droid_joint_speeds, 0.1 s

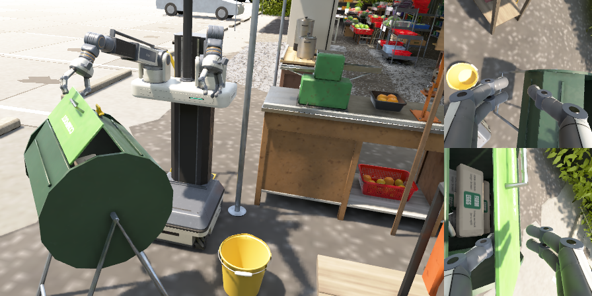R joints 2 107 171 -6 -66 36, 774 -215 1145, 64 -12 -76, 58 -57 58, 38, tips 0 -35 146, 12 20 147, -12 19 147. L joints 16 115 123 3 -85 128, 645 325 1178, 49 8 -87, 71 -61 34, 27, tips 0 23 146, 12 -22 146, -12 -22 146. Torso joints 653. Camera 1960 660 1570, -89 -18 -42, -23 97 6

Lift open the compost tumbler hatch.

[0.00, 0.00, 0.000, 0.00, 0.00, 0.00, 0.75, 0.000, 0.000, 0.000, 0.000, -0.017, 0.000, 0.000, -0.017, 0.000, 0.00, 0.00, 0.000, 0.00, 0.00, 0.00, 0.78, 0.000, 0.000, 0.000, 0.000, 0.000, 0.000, 0.000, 0.000, 0.000, 0.000]
